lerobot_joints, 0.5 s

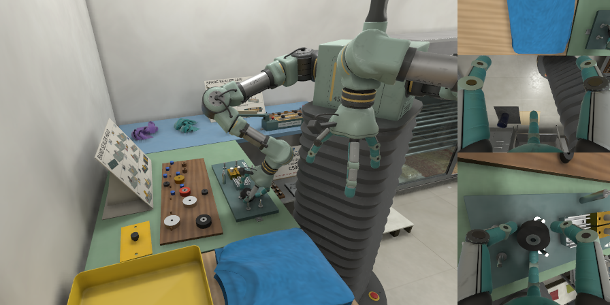R joints 78 26 -137 127 -165 109 56, 315 -258 45, 15 -48 -87, -90 -42 7, 63, tips 0 -39 147, 34 20 147, -34 20 146. L joints 100 33 -84 113 -119 120 -50, 436 123 360, 0 0 -100, 0 -100 0, 142, tips 0 82 147, 71 -41 147, -71 -41 147. Torso joints 496. Base. Camera 971 299 674, -63 -63 -46, -69 72 -4
{"right_j1.pos": 78.1, "right_j2.pos": 25.7, "right_j3.pos": -136.5, "right_j4.pos": 127.0, "right_j5.pos": -164.6, "right_j6.pos": 108.5, "right_j7.pos": 56.4, "right_grip.pos": 44, "right_thumb_x.pos": 0.0, "right_thumb_y.pos": -39.5, "right_thumb_z.pos": 146.7, "right_index_x.pos": 34.4, "right_index_y.pos": 20.0, "right_index_z.pos": 146.8, "right_middle_x.pos": -33.9, "right_middle_y.pos": 19.7, "right_middle_z.pos": 146.3, "left_j1.pos": 99.6, "left_j2.pos": 32.9, "left_j3.pos": -84.0, "left_j4.pos": 112.7, "left_j5.pos": -119.2, "left_j6.pos": 119.9, "left_j7.pos": -49.8, "left_grip.pos": 100, "left_thumb_x.pos": 0.0, "left_thumb_y.pos": 82.0, "left_thumb_z.pos": 146.6, "left_index_x.pos": 71.1, "left_index_y.pos": -41.1, "left_index_z.pos": 146.5, "left_middle_x.pos": -71.1, "left_middle_y.pos": -41.0, "left_middle_z.pos": 146.5, "t1.pos": 496.3, "forward.pos": 0.0, "left.pos": 0.0, "turn_left.pos": 0.0}

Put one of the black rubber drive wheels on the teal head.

{"right_j1.pos": 78.0, "right_j2.pos": 25.9, "right_j3.pos": -136.6, "right_j4.pos": 126.7, "right_j5.pos": -164.8, "right_j6.pos": 108.3, "right_j7.pos": 56.4, "right_grip.pos": 37, "right_thumb_x.pos": 0.0, "right_thumb_y.pos": -34.5, "right_thumb_z.pos": 146.7, "right_index_x.pos": 29.4, "right_index_y.pos": 17.0, "right_index_z.pos": 146.8, "right_middle_x.pos": -29.2, "right_middle_y.pos": 17.4, "right_middle_z.pos": 146.9, "left_j1.pos": 99.6, "left_j2.pos": 32.9, "left_j3.pos": -84.1, "left_j4.pos": 112.7, "left_j5.pos": -119.2, "left_j6.pos": 119.9, "left_j7.pos": -49.9, "left_grip.pos": 100, "left_thumb_x.pos": 0.0, "left_thumb_y.pos": 82.0, "left_thumb_z.pos": 146.6, "left_index_x.pos": 71.1, "left_index_y.pos": -41.1, "left_index_z.pos": 146.5, "left_middle_x.pos": -71.1, "left_middle_y.pos": -41.0, "left_middle_z.pos": 146.5, "t1.pos": 496.3, "forward.pos": 0.0, "left.pos": 0.0, "turn_left.pos": 0.0}
